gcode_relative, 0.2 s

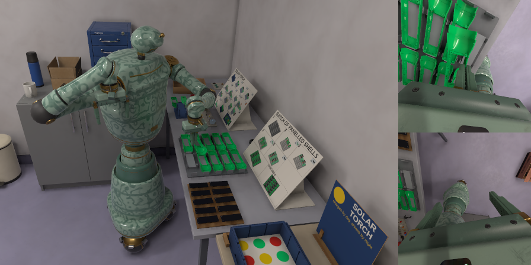R 238 -364 317, 1 0 -100, -43 -90 -1, 110. L 447 -53 114, -1 2 -100, -61 -79 -1, 2. Base. Camera 1071 -1107 895, -42 75 -51, 85 52 6

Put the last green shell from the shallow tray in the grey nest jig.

T2 G91 G1 X4.5 Y-38.5 Z-16.8 A-0.1 B0.0 C-6.1 S0.0
